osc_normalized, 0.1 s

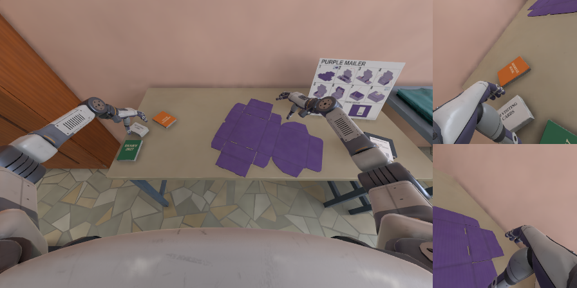R 730 -359 887, 39 19 -90, 82 38 43, 96, tips 15 -12 123, 21 106 124, 4 106 125, -13 107 122, -28 104 102. L 657 428 823, 0 1 -100, -86 51 0, 96, tips 15 9 124, 21 -101 125, 4 -103 125, -13 -104 122, -28 -102 104. Base. Head 0 54. Camera 123 0 1401, 58 0 -81, 0 -100 0

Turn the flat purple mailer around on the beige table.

[0.050, -0.021, -0.042, 0.014, -0.021, 0.001, -1.00, 0.000, 0.000, 0.000, 0.000, 0.000, 0.000, 0.000, 0.000, 0.000, 0.000, 0.000, 0.000, 0.000, 0.000, 0.000, -0.012, -0.060, 0.058, 0.000, 0.000, 0.000, -1.00, 0.000, 0.000, 0.000, 0.000, -0.008, 0.000, 0.000, 0.000, 0.000, 0.000, 0.000, 0.000, 0.000, 0.000, 0.000, 0.000, 0.000, 0.000, 0.000, 0.000]
